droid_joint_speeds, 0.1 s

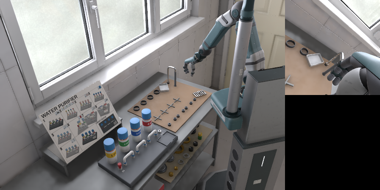R joints -23 17 132 -6 0, 482 195 221, 0 0 -100, 92 39 0, 33, tips 15 23 125, 21 70 125, 4 70 125. Torso joints 695. Base. Camera -1022 770 1166, 81 -13 -57, -20 -98 -6

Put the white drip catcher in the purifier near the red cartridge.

[-0.06, 0.22, -0.25, 0.12, -0.19, 0.81, -0.001, 0.034, -0.005, 0.000, -0.050, 0.000, 0.000, -0.050, 0.000, 0.000, 0.000, 0.000, 0.00]
